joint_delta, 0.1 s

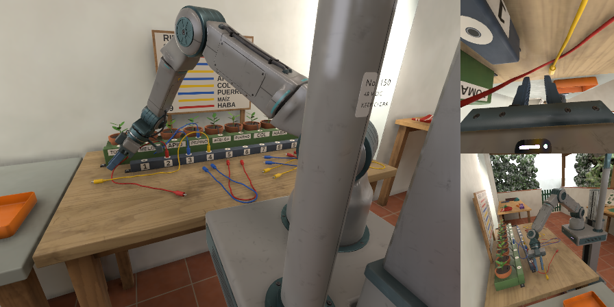R joints -34 53 -5 85 75 42 63, 568 459 49, 1 71 -71, -100 0 -1, 25. Torso joints 508. Base. Camera -228 299 367, 88 -30 -36, -32 -95 1

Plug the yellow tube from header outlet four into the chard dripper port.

R482505522522539451479500
